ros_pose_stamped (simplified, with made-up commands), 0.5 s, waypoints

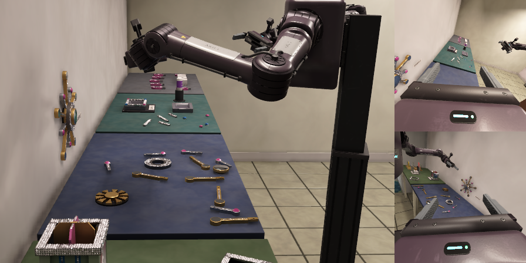R 330 -344 398, 40 91 -7, 85 -35 39, 110. L 517 263 386, 36 -92 -15, -90 -39 22, 99. Base. Camera -27 1538 539, 27 -92 -27, -96 -29 3
right_pose: {position: {x: 0.3297, y: -0.3441, z: 0.3981}, orientation: {x: -0.521, y: -0.514, z: -0.634, w: 0.250}}
right_gripper: {position: 0.1100}
left_pose: {position: {x: 0.5167, y: 0.2628, z: 0.3863}, orientation: {x: 0.670, y: -0.356, z: 0.494, w: 0.424}}
left_gripper: {position: 0.0986}
base: {forward: 0.0000, left: 0.0000, turn_left: 0.000}

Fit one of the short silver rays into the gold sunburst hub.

right_pose: {position: {x: 0.3296, y: -0.3446, z: 0.3980}, orientation: {x: -0.521, y: -0.514, z: -0.635, w: 0.249}}
left_pose: {position: {x: 0.5364, y: 0.1953, z: 0.2799}, orientation: {x: 0.817, y: -0.212, z: 0.493, w: 0.214}}
left_gripper: {position: 0.0298}
base: {forward: -0.0003, left: 0.0001, turn_left: 0.000}
